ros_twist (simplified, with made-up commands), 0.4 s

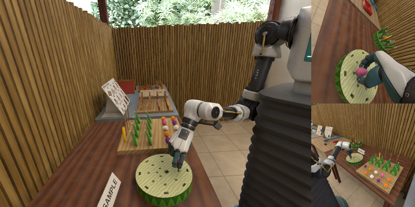R 463 -234 66, 11 -18 -98, 86 50 1, 25, tips 16 27 124, 25 66 125, 6 67 125, -10 43 56, -22 42 51. Base. Camera 788 150 493, -48 -81 -33, -85 52 -4

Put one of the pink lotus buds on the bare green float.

twist: {linear: {x: 0.001, y: -0.001, z: -0.020}, angular: {x: 0.00, y: 0.00, z: 0.00}}
gripper: {position: 0.011}
thumb: {thumb_x: 0.000, thumb_y: 0.000, thumb_z: 0.000}
index: {index_x: 0.000, index_y: 0.000, index_z: 0.000}
middle: {middle_x: 0.000, middle_y: 0.000, middle_z: 0.000}
ring: {ring_x: 0.000, ring_y: 0.000, ring_z: 0.000}
little: {little_x: 0.000, little_y: 0.000, little_z: 0.000}
cmd_vel: {linear: {x: 0.000, y: 0.000}, angular: {z: 0.000}}
